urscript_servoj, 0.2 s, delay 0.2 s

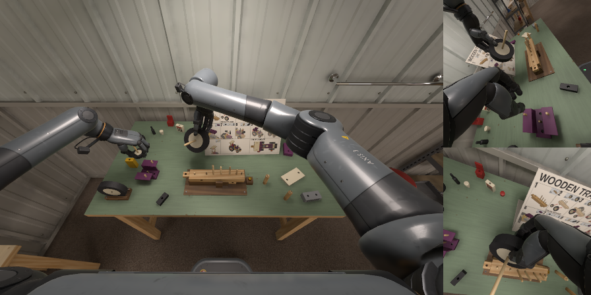R joints 78 16 -67 66 75 -84 84, 609 103 1059, -49 29 -82, 79 -25 -56, 20, tips 17 28 123, 25 64 124, 6 64 124, -14 63 121. L joints 20 77 -25 101 109 -64 -57, 521 345 1012, 1 0 -100, -33 94 0, 17, tips 17 -30 123, 25 -64 125, 6 -63 124, -13 -41 66. Torso joints 777. Base. Head 0 50. Camera 128 1 1527, 64 0 -77, 0 -100 0
servoj([1.3584, 0.2844, -1.1672, 1.1434, 1.3053, -1.4594, 1.4639]) # right
rq_move(202) # right
set_thumb([0.017, 0.028, 0.123]) # right
set_index([0.025, 0.064, 0.124]) # right
set_middle([0.006, 0.064, 0.124]) # right
set_ring([-0.014, 0.063, 0.121]) # right
servoj([0.3497, 1.3496, -0.4369, 1.7561, 1.8965, -1.1088, -0.9991]) # left
rq_move(210) # left
set_thumb([0.017, -0.030, 0.123]) # left
set_index([0.025, -0.064, 0.125]) # left
set_middle([0.006, -0.063, 0.124]) # left
set_ring([-0.013, -0.041, 0.066]) # left
set_torso([0.777])
set_base([0.000, 0.000, 0.0000])
set_head([0.0017, 0.8731])

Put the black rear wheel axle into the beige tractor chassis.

servoj([1.4002, 0.2082, -1.3111, 1.0784, 1.1225, -1.3785, 1.3881]) # right
rq_move(241) # right
set_thumb([0.021, 0.058, 0.111]) # right
set_index([0.024, 0.047, 0.118]) # right
set_middle([0.006, 0.056, 0.121]) # right
set_ring([-0.014, 0.058, 0.120]) # right
servoj([0.3514, 1.3492, -0.4364, 1.7554, 1.8978, -1.1106, -0.9978]) # left
rq_move(209) # left
set_base([0.000, 0.000, -0.0002])
